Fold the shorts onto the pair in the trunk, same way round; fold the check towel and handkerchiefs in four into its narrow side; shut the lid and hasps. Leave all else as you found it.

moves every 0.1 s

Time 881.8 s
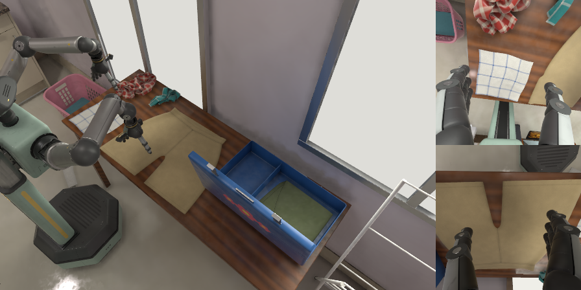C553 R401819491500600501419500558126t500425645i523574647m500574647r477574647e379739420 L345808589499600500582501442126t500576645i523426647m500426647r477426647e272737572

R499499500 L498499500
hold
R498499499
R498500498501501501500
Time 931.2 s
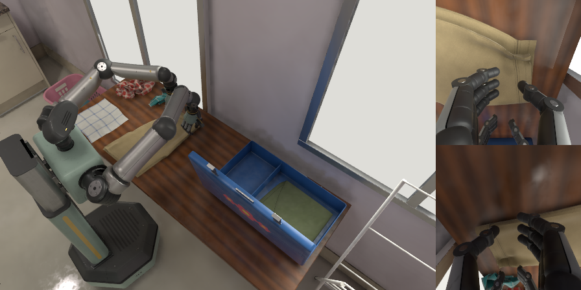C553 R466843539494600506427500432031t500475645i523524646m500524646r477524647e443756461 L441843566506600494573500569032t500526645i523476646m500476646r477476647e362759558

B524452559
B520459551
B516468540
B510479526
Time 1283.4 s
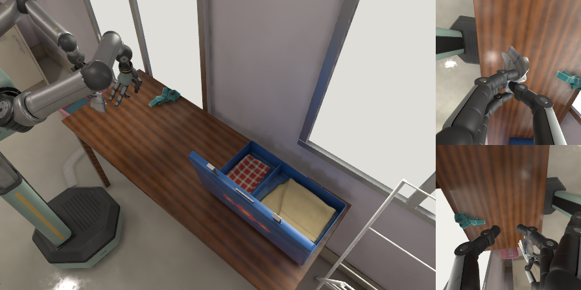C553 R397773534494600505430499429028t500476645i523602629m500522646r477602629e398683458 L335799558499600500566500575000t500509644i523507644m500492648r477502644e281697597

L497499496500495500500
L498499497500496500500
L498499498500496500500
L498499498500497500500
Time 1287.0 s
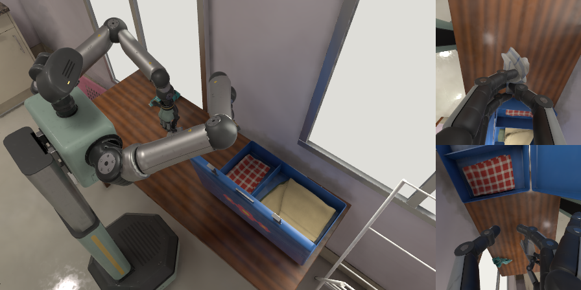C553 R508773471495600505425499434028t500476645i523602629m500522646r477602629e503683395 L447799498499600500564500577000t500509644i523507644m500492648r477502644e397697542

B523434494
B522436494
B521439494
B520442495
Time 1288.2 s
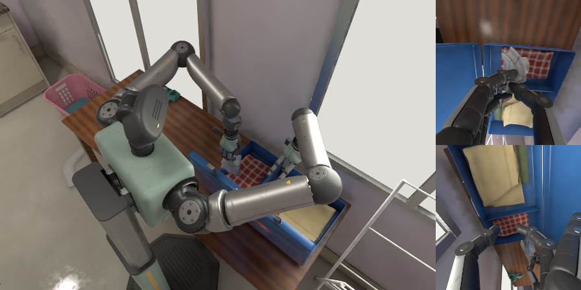C553 R574773428495600506422500437028t500476645i523602629m500522646r477602629e565683353 L514799458499600500567500574000t500509644i523507644m500492648r477502644e465697504

B508477498
B506482498
B504487499
B503493499
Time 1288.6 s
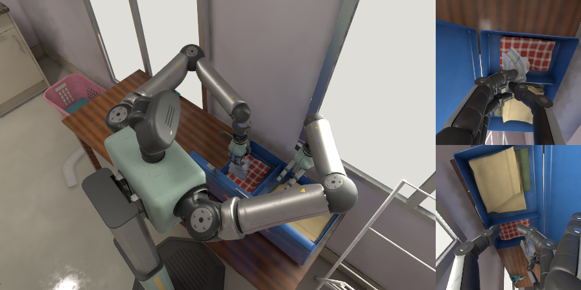C553 R581773423495600506422500438028t500476645i523602629m500522646r477602629e572683348 L522799453499600500568500574000t500509644i523507644m500492648r477502644e474697499

hold
hold
hold
hold
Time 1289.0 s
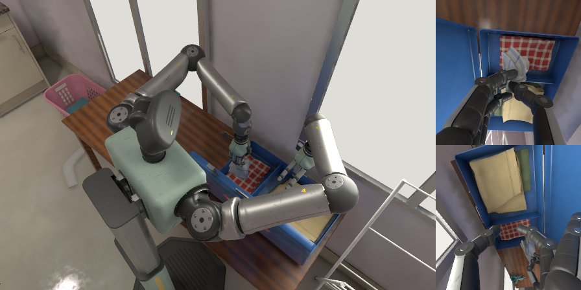C553 R582773423495600505422500438028t500476645i523602629m500522646r477602629e573683348 L522799453499600500568500574000t500509644i523507644m500492648r477502644e474697499

hold
hold
hold
hold
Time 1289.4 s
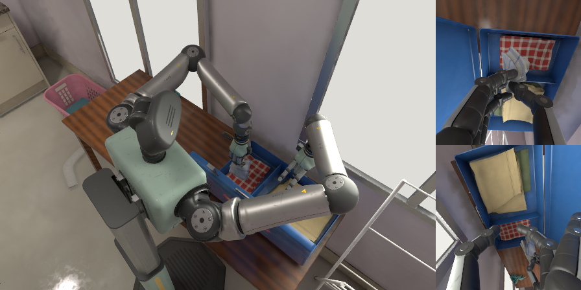C553 R582773422495600506422500438028t500476645i523602629m500522646r477602629e573683347 L522799452499600500568500574000t500509644i523507644m500492648r477502644e475697499

hold
hold
hold
hold
L500499502
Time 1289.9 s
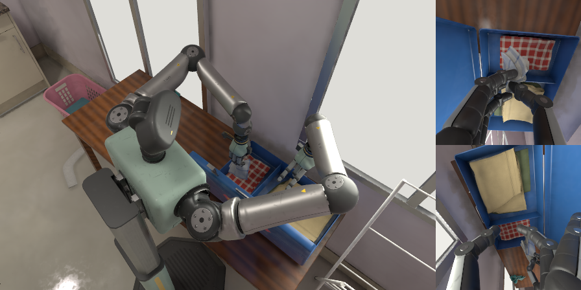C553 R582773422495600506422500438028t500476645i523602629m500522646r477602629e573683348 L522799452499600500568500574000t500509644i523507644m500492648r477502644e475697499

L502499504
L504500506
L506501508
L508501510
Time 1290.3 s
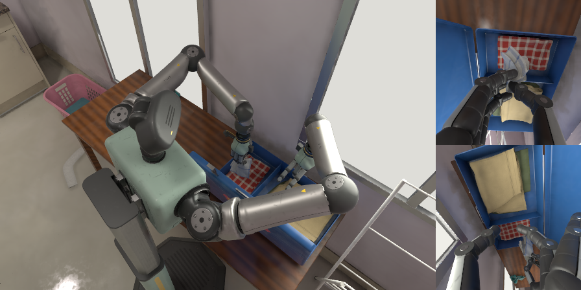C553 R582773422495600506422500438028t500476645i523602629m500522646r477602629e573683348 L524799454499600500568500574000t500509644i523507644m500492648r477502644e474697499

L509501511
L510502513
L511503514
L512505515
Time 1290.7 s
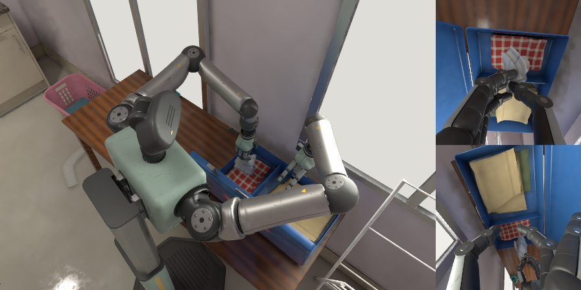C553 R582773422495600506422500438028t500476645i523602629m500522646r477602629e573683348 L530800461499600500568501574000t500509644i523507644m500492648r477502644e475698499

L512505515500500499500
L512505514
L511506513
L510508513
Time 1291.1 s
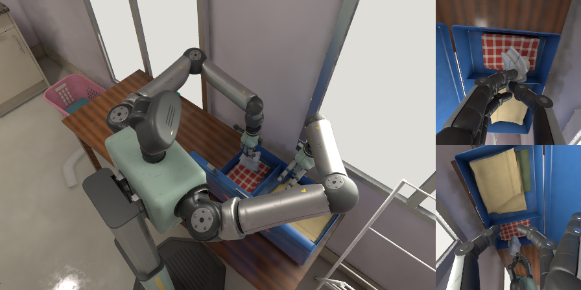C553 R582773422495600505422500438028t500476645i523602629m500522646r477602629e573683347 L536803467500600500568500574000t500509644i523507644m500492648r477502644e476701499

L510508513
L510507512
L510508512
L509509511
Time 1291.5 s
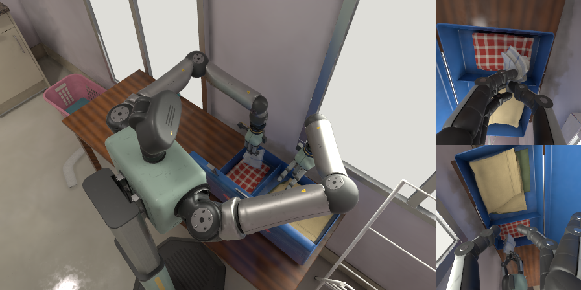C553 R582773422495600506422500438028t500476645i523602629m500522646r477602629e573683347 L541807473499600500568501574000t500509644i523507644m500492648r477502644e478703497

L508509511
L509508511
L509509511
L508512511
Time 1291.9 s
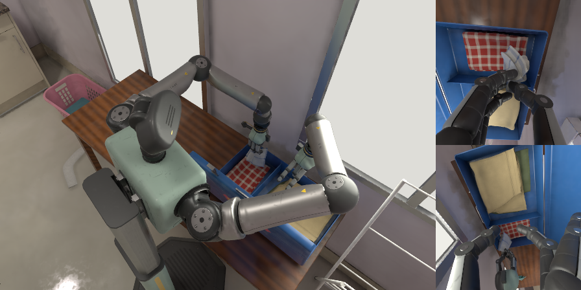C553 R582773422495600505422500438028t500476645i523602629m500522646r477602629e573683347 L545811477500600500568501574000t500509644i523507644m500492648r477502644e481707495

L508513511
L509514511
L508516511
L506516509
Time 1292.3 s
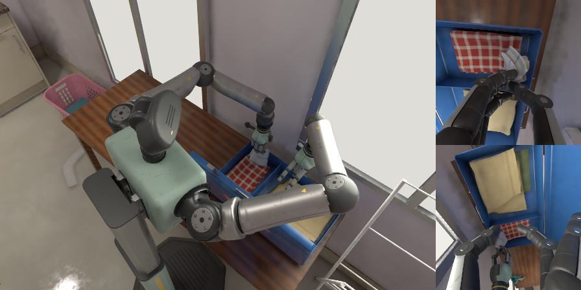C553 R582773422495600506422500438028t500476645i523602629m500522646r477602629e573683347 L550818482499600500568501574000t500509644i523507644m500492648r477502644e484712492

L505516507
L502516504501500498500e506510493
Re501502503 L499516501502499498500e504509496
L495515496502499497500
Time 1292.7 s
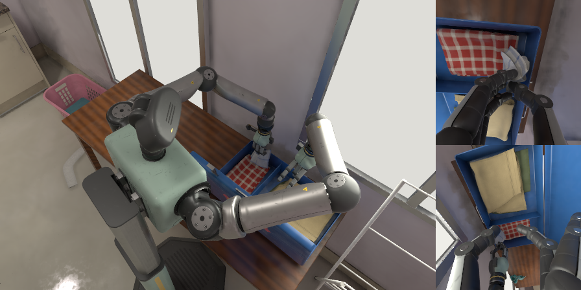C553 R582773423495600506422500438028t500476645i523602629m500522646r477602629e573682348 L552826485501600501567499574000t500509644i523507644m500492648r477502644e486716490

L490515491503500497500
L490511490503500497500
L487515488503500497500
L488514489503500497500
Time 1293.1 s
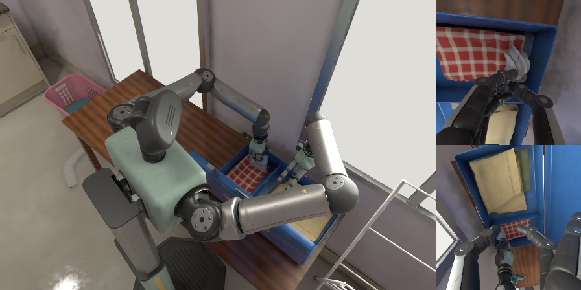C553 R582773422495600506422500438028t500476645i523602629m500522646r477602629e573683347 L548833480505600505567493574000t500509644i523507644m500492648r477502644e484719493

L489513490503500497500
L489514489503500497500
L490513489503500497500
L489513489503500497500
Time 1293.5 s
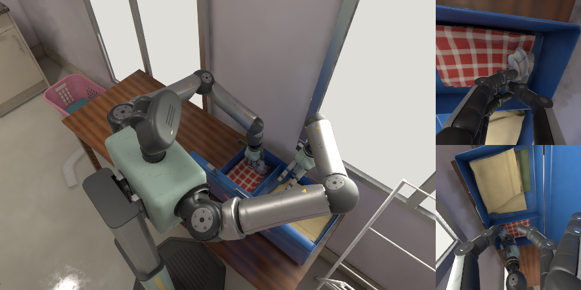C553 R582773422495600505422500438028t500476645i523602629m500522646r477602629e573683347 L544838476509599509567487573000t500509644i523507644m500492648r477502644e483723494

L488513489503500497500
L488512489503500497500
L489512489503500497500
L489513488503500497500
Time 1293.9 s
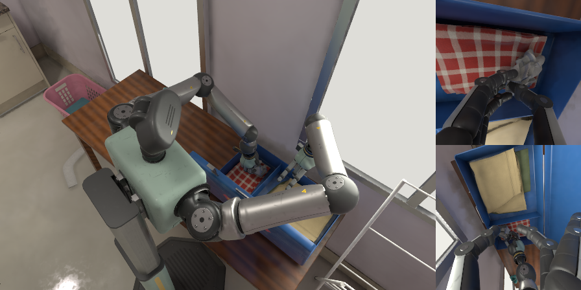C553 R582773422495600505422500438028t500476645i523602629m500522646r477602629e573683347 L539845471514598515566480572000t500509644i523507644m500492648r477502644e482727494

L488512488503500497500
L488511488504500497500e504508494
L488511488504500497500
L489509489503500497500e499513498
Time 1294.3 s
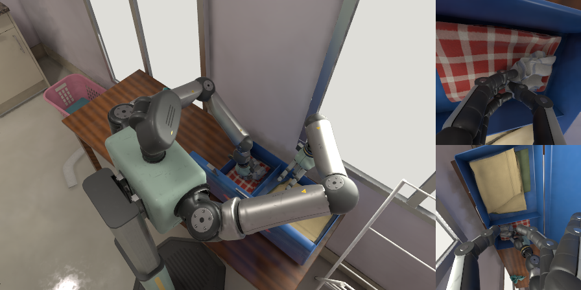C553 R582773422495600505422500438028t500476645i523602629m500522646r477602629e573683347 L535850466518596520565473571000t500509644i523507644m500492648r477502644e483730492

L490507490e495517501
L490506492501499499500e496514500
L493505494501499498500
L495503495501500499500
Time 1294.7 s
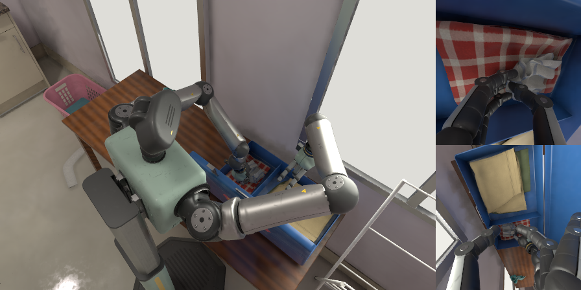C553 R582773423495600506422500438028t500476645i523602629m500522646r477602629e573683347 L531853462521595522564470571000t500509644i523507644m500492648r477502644e482736492

L495502497
L497501498
L498500499
hold
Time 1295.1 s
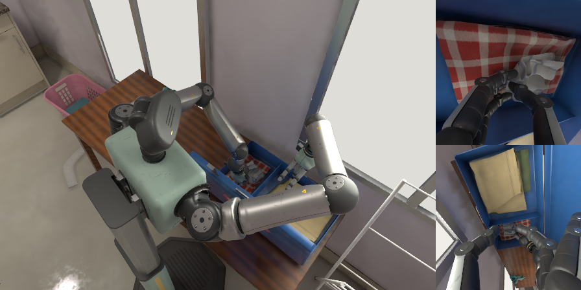C553 R582773422495600505422500438028t500476645i523602629m500522646r477602629e573683347 L530854461520595522564470570000t500509644i523507644m500492648r477502644e482737491

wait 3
Lt500499500i500497500m500503498r500495502
hold
Lr500495501
Li500496501m500505498r500495501
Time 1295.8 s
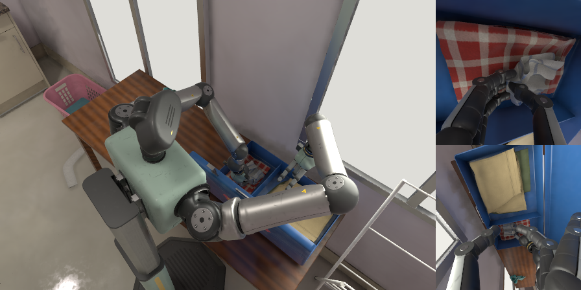C553 R582773422495600506422500438028t500476645i523602629m500522646r477602629e573683347 L530854461520595522564470570000t500509645i523504644m500492647r477497645e482737491

Li500496501r500495501
Li500496501m500505498r500495502
Li500495501r500497501
Li500495501
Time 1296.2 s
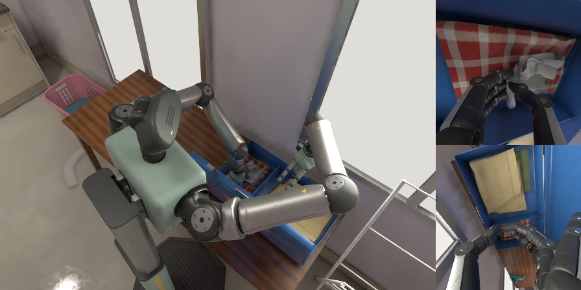C553 R582773422495600506422500438028t500476645i523602629m500522646r477602629e573683347 L530854461520595522564470570000t500509645i523499645m500492647r477493647e482737491

Li500495502
Li500495502
Li500495502
Li500496501
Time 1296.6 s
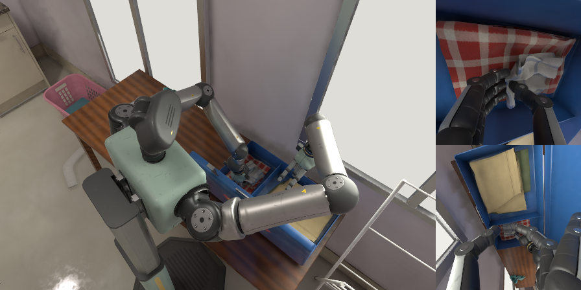C553 R582773422495600506422500438028t500476645i523602629m500522646r477602629e573683347 L530854461520595522564470570000t500509645i523494647m500492647r477492647e482737491

hold
hold
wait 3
L499497500
L499495501499500500500
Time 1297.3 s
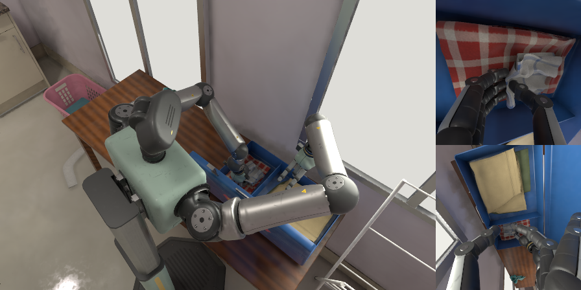C553 R582773422495600506422500438028t500476645i523602629m500522646r477602629e573683347 L530854461520595522564470570000t500509645i523492647m500492647r477492647e482736491

L500493502499500501500
L500492502498500502500
L501490502497500502500
L501487502497500503500
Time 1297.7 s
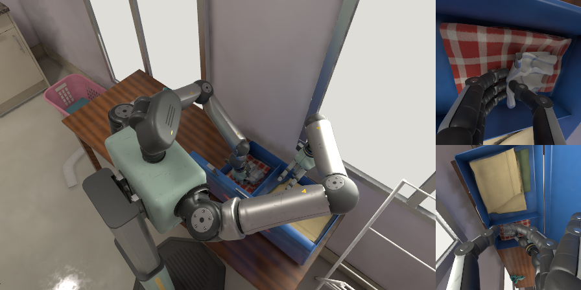C553 R582773422495600506422500438028t500476645i523602629m500522646r477602629e573683347 L531851462518596520565473571000t500509645i523492647m500492647r477492647e481734493

L501485502496500503500
L501484501496500503500
L500483502496501504500
L499483501496501504500
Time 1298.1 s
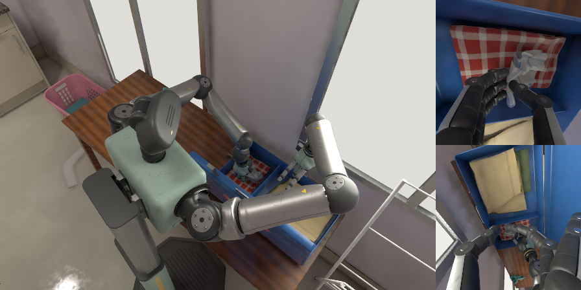C553 R582773422495600505422500438028t500476645i523602629m500522646r477602629e573683347 L532845462514598515566480572000t500509645i523492647m500492647r477492647e480729495

L499483501496500504500
L499483500496500503500
L499483500497500502500
L498483500498500502500
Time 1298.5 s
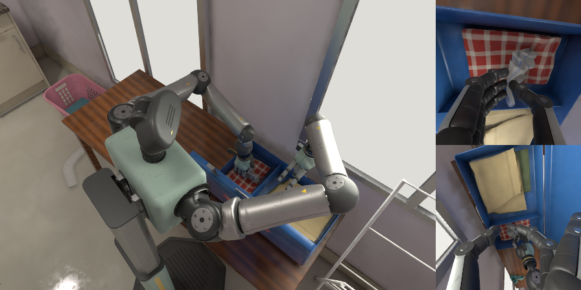C553 R582773422495600505422500438028t500476645i523602629m500522646r477602629e573683347 L532837463508599508567488573000t500509645i523492647m500492647r477492647e479725497

L498483498497500503500
L497483498497500503500
L497483498498500502500
L496484498498500502500e500490501
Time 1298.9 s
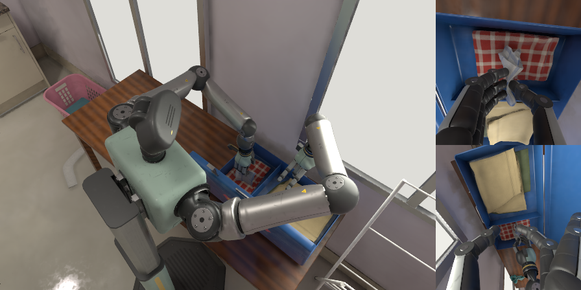C553 R582773422495600506422500438028t500476645i523602629m500522646r477602629e573683347 L531830462505600505568493573000t500509645i523492647m500492647r477492647e478721499

L496485498498500502500e499489501
L496486497498500502500
L497489497498500502500
L497491498498500502500
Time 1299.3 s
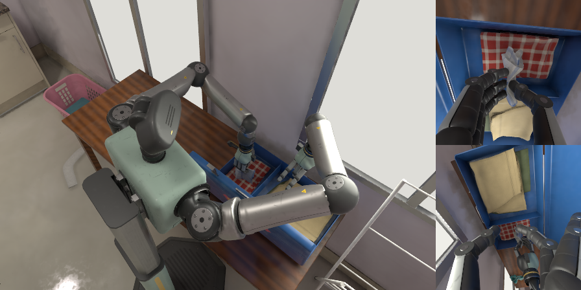C553 R582773422495600506422500438028t500476645i523602629m500522646r477602629e573683347 L530824460502600502568498574000t500509645i523492647m500492647r477492647e478717499

L497493499
L497495499
L498497499
hold
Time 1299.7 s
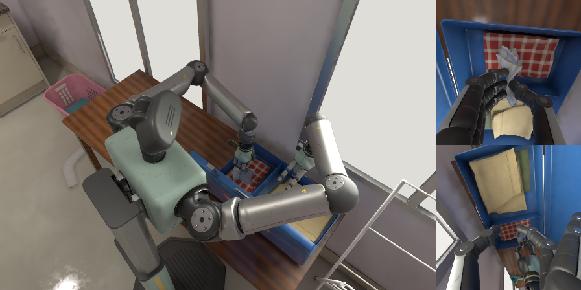C553 R582773422495600505422500438028t500476645i523602629m500522646r477602629e573683347 L529822460501600501568499574000t500509645i523492647m500492647r477492647e477716500

hold
hold
hold
hold
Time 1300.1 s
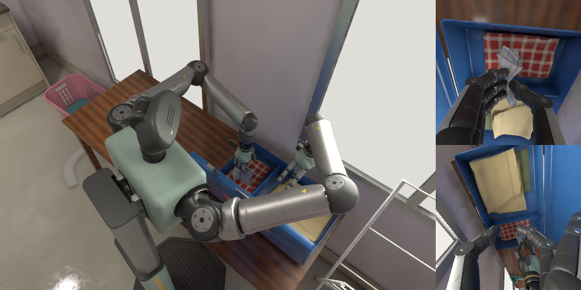C553 R582773422495600505422500438028t500476645i523602629m500522646r477602629e573683347 L529822460500600501568499574000t500509645i523492647m500492647r477492647e477716499

hold
hold
hold
hold
